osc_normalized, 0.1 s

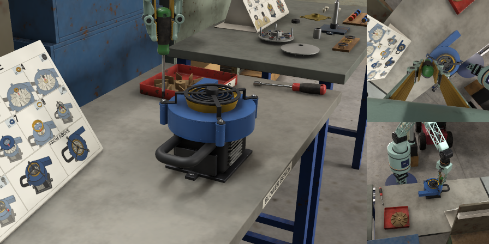R 829 -50 317, 0 1 -100, -98 -19 0, 30. Base. Camera 817 1106 603, -3 -92 -40, -100 3 0

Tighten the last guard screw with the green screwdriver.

[0.000, 0.000, 0.000, 0.001, -0.010, 0.239, 1.00, 0.000, 0.000, 0.000]
